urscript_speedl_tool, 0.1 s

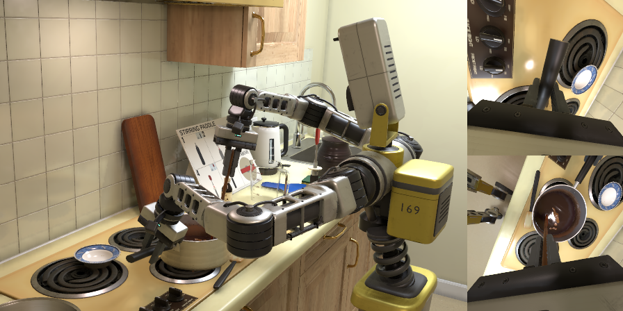R 3 419 1446, -16 98 -8, -97 -17 -18, 9. L -186 581 1247, -37 91 19, -77 -42 48, 23. Base. Camera 673, 1 25 97, 100 -4 0

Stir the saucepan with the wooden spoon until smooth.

speedl(in_tool([-0.112, 0.019, -0.022, -0.04, -0.18, 0.01]), a=5) # right
rq_move(255) # right
speedl(in_tool([0.000, 0.000, 0.000, 0.00, 0.00, 0.00]), a=5) # left
rq_move(215) # left
set_base([0.000, 0.000, 0.00])
